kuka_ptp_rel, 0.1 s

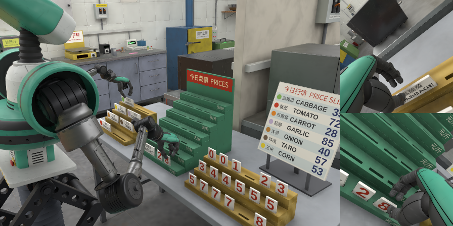R joints 17 25 -38 114 -1 -74 45, 478 -85 73, 12 3 -99, 99 1 12, 16, tips 15 31 124, 24 62 125, 6 62 125, -10 42 59, -22 41 53. L joints 37 52 -14 77 55 -55 -3, 620 467 191, 20 1 -98, -98 1 -20, 18, tips 15 -30 124, 24 -63 125, 6 -63 125, -10 -40 66, -21 -40 59. Torso joints 285. Base. Camera -191 -930 662, 59 73 -35, 77 -64 -3

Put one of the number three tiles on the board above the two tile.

R: PTP_REL {A1 -0.62, A2 2.58, A3 2.52, A4 1.74, A5 2.36, A6 0.45, A7 -0.97}
R: GRIP(17.1)
L: GRIP(17.9)
